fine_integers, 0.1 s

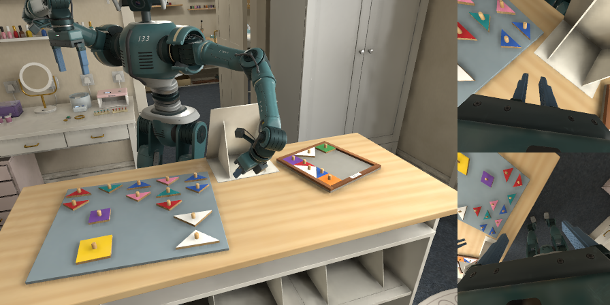R 416 18 405, 0 0 -100, 0 -100 0, 110. L 281 561 86, -19 -61 -77, -96 28 1, 23. Base. Camera 1074 1006 613, -76 -47 -45, -51 86 -4
41610,1777,40496,-31414,-1,0,11000,28076,56095,8594,15228,-20128,5386,2302,0,0,0

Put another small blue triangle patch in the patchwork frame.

41603,1770,40450,-31412,-1,2,11000,29224,53593,8395,13305,-21202,4679,2302,-16,-16,2
